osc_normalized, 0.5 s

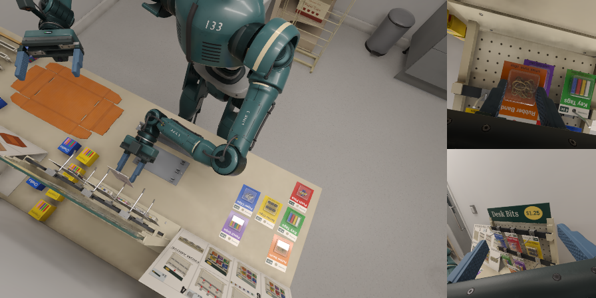R 483 -149 411, 65 76 1, 76 -65 1, 110. L 532 51 128, 93 20 -30, -20 98 0, 46. Base. Camera 542 391 878, -36 -19 -91, -63 77 9

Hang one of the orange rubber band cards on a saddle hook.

[0.000, 0.000, 0.000, 0.000, 0.000, 0.000, -1.00, 0.056, -0.180, -0.023, 0.001, -0.014, 0.000, 0.24, 0.000, 0.000, 0.000]
